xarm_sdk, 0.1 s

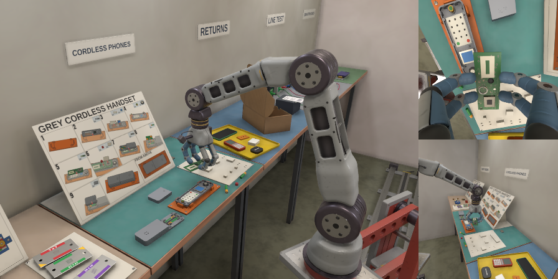R 558 -429 878, 1 1 -100, 24 -97 -1, 36, tips 18 -26 130, 18 25 131, -18 25 131, -18 -26 131. Base. Camera 1078 524 1467, -46 -79 -41, -87 50 2
arm.set_servo_cartesian([558.0, -428.6, 877.7, -179.6, -0.5, 13.8])
arm.set_gripper_position(241)
arm.move_thumb(18.4, -26.5, 130.3)
arm.move_index(18.4, 25.3, 130.5)
arm.move_middle(-18.4, 25.1, 130.6)
arm.move_ring(-18.4, -26.0, 130.5)
base.move(0.0, 0.0, 0.0)

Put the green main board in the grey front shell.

arm.set_servo_cartesian([590.7, -387.9, 865.7, -179.6, -0.5, 21.3])
arm.set_gripper_position(141)
arm.move_thumb(18.4, -25.0, 129.7)
arm.move_index(18.4, 20.9, 128.8)
arm.move_middle(-18.4, 19.6, 129.0)
arm.move_ring(-18.4, -20.1, 128.5)
base.move(0.1, 0.0, 0.0)
